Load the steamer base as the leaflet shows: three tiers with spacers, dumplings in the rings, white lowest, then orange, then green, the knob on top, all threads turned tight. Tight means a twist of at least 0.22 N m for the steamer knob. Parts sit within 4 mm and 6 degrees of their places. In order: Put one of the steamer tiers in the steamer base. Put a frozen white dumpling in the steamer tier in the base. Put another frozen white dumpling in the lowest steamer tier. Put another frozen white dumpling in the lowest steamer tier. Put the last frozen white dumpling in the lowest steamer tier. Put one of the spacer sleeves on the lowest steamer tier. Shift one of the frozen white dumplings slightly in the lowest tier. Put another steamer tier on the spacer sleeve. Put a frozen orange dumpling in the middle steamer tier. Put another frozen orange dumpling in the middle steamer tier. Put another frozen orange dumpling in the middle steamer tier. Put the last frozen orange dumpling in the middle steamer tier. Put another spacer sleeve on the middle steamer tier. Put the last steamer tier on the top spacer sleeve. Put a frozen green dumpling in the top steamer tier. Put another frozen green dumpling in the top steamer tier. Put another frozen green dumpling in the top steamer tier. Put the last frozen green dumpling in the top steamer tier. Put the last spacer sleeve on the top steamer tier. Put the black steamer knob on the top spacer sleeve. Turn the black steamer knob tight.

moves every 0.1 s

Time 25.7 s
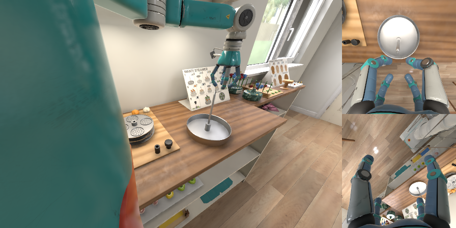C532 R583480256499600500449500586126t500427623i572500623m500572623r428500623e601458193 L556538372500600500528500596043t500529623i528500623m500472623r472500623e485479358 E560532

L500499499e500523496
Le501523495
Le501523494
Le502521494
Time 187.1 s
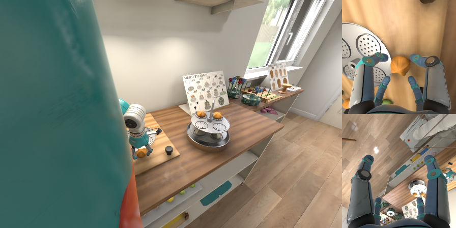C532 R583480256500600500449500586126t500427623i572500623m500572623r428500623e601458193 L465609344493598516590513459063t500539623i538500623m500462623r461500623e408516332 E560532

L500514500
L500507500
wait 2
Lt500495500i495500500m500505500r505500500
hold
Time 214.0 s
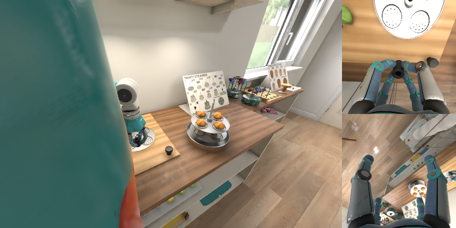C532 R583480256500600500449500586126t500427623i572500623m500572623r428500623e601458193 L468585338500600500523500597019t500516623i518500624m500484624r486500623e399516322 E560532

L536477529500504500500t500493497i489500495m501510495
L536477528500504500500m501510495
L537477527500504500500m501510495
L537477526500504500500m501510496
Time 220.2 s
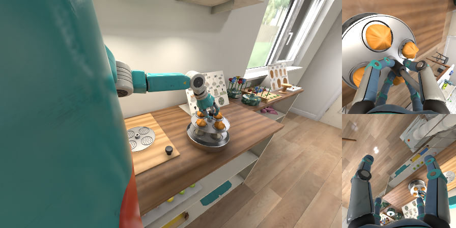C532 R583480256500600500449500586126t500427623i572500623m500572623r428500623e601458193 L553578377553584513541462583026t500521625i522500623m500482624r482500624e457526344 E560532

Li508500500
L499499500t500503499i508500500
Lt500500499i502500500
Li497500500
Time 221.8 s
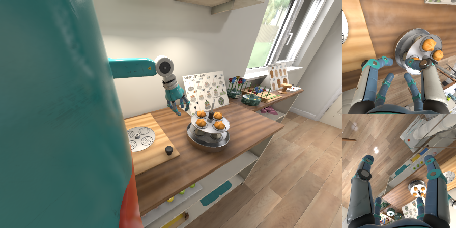C532 R583480256499600500449500586126t500427623i572500623m500572623r428500623e601458193 L510570372534594509529481594037t500525623i525500623m500475624r475500624e423515343 E560532

L452520502495492508500
L451519502495492508500
L450519501496491508500
L451520501496491509500
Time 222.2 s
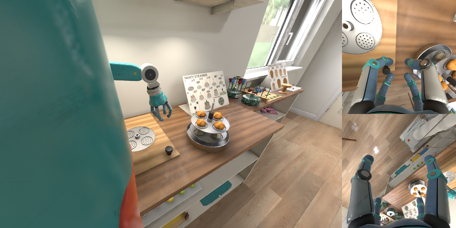C532 R583480256499600500449500586126t500427623i572500623m500572623r428500623e601458193 L488579372522597505519491598037t500525623i525500623m500475624r475500624e412512339 E560532

L451520501496492509500
L451519501497492509500
L453519500497492509500
L455518500498492508500
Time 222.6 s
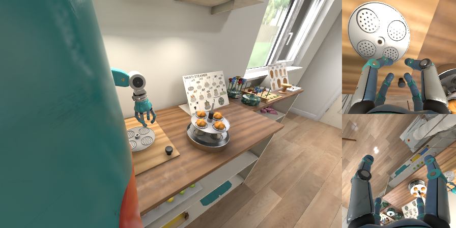C532 R583480256500600500449500586126t500427623i572500623m500572623r428500623e601458193 L467588373508600502507498600037t500525623i525500623m500475624r475500624e405509335 E560532

L461515500498493507500
L471511500499495505500
L482507500499497503500
L491503500
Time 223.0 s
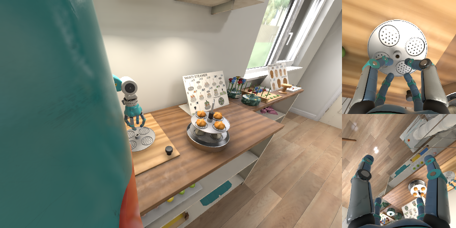C532 R583480256500600500449500586126t500427623i572500623m500572623r428500623e601458193 L454593373501600500499500600037t500525623i525500623m500475624r475500624e402508332 E560532

L497500500500499501500
hold
L500499499
hold
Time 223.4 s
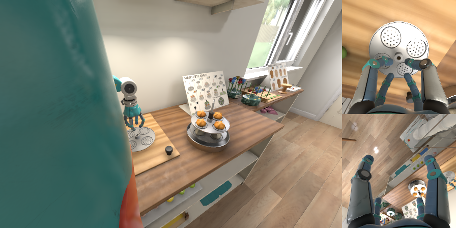C532 R583480256500600500449500586126t500427623i572500623m500572623r428500623e601458193 L453594373500600500498500600037t500525623i525500623m500475624r475500624e402508332 E560532

hold
hold
L501511499500501500500t500503500i503500500m500497499r496500499
L502523498
L501527498m500497500
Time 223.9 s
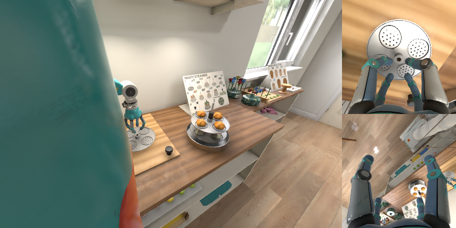C532 R583480256500600500449500586126t500427623i572500623m500572623r428500623e601458193 L454599372500600500499500600040t500527623i527500623m500473623r473500623e404511332 E560532

L500527499
L500525499
L500521500
L499512500
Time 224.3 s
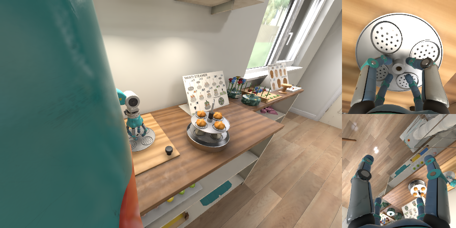C532 R583480256500600500449500586126t500427623i572500623m500572623r428500623e601458193 L454610372500600500499500600043t500528623i528500623m500472623r471500623e408518331 E560532

hold
hold
hold
Lt500495500i495500500m500505500r504500501
hold
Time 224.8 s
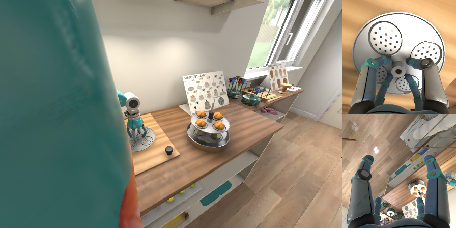C532 R583480256500600500449500586126t500427623i572500623m500572623r428500623e601458193 L454611372500600500499500600042t500527623i528500623m500472623r472500623e409519330 E560532

Lt500495500i495500500m500506500r504500500
Lt500495500i495500500m500506500r506500500
Lt500495500i495500500m500506500r506500500
Lt500495500i495500500m500506500
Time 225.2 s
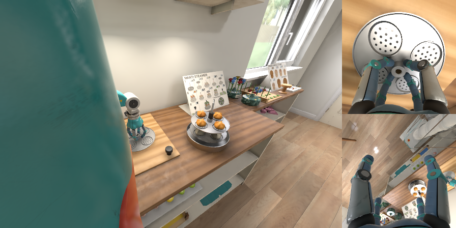C532 R583480256500600500449500586126t500427623i572500623m500572623r428500623e601458193 L454611372500600500499500600028t500520623i522500623m500479624r478500624e409519330 E560532

Lt500495500i495500500m500506500r506500500
L500499499t500499500i500500499m500506500r506500500
Li500500499m500501499r506500499
Lt500497499i497500499m500504498r502500499
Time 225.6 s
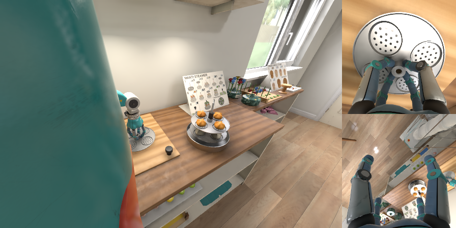C532 R583480256500600500449500586126t500427623i572500623m500572623r428500623e601458193 L454611372500600500499500600024t500520624i521500623m500482624r483500624e409519330 E560532

Lt500491496i488500496m500511495r508500496
Lt500487494i483500493m500517492r514500493
L500492500r514500493
L500479500r514500493e491491500
L500469501t500487494i484500492m500517491r515500492
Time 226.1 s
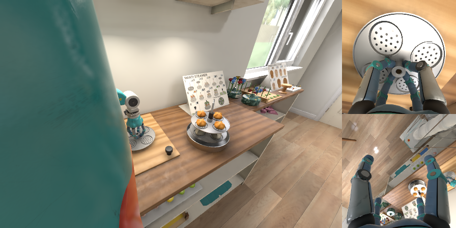C532 R583480256500600500449500586126t500427623i572500623m500572623r428500623e601458193 L454608372500600500499500600022t500518623i519500623m500483624r483500623e407517330 E560532

L500464500i482500492m500518491r516500492
L500463500t500485492i480500490m500520489r518500490
L501464500500501500500i479500489m500521488r519500489
L510465504500502500500
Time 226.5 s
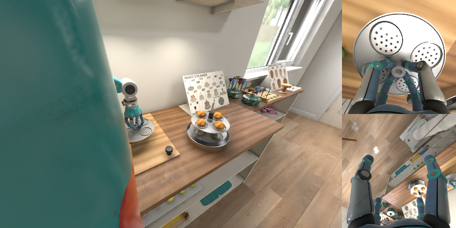C532 R583480256500600500449500586126t500427623i572500623m500572623r428500623e601458193 L454593372500600500500500600021t500518623i519500623m500483623r484500623e402508332 E560532

L523466509500504500500
L533468513500505500500r519500490
L540470515500506500500
L541471516500507500500
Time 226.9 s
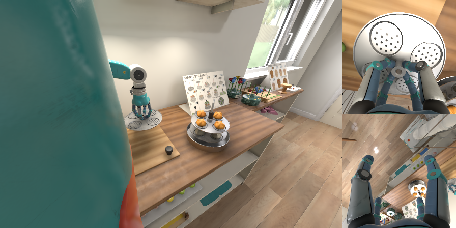C532 R583480256500600500449500586126t500427623i572500623m500572623r428500623e601458193 L467580377500600500507500600021t500518623i519500623m500483623r484500623e408504340 E560532

L541471515500507500500
L541471515500507500500
L542471514500507500500
L542471514500507499500
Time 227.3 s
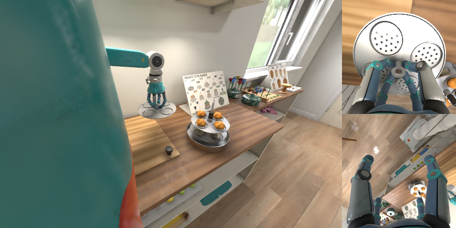C532 R583480256500600500449500586126t500427623i572500623m500572623r428500623e601458193 L485568384499600500518500598021t500518623i519500623m500483623r484500623e423504349 E560532

L541472513500507499500
L543472512500507500500
L543472511500507500500
L544473508501507500500e545500509
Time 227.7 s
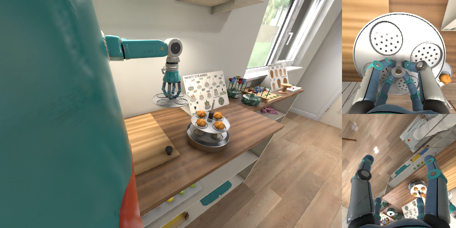C532 R583480256500600500449500586126t500427623i572500623m500572623r428500623e601458193 L504557390500600499528501596021t500518623i519500623m500483623r484500623e440503356 E560532

L546476504501507500500
L548480499500507499500
L549484493500508499500
L548490486501508500500
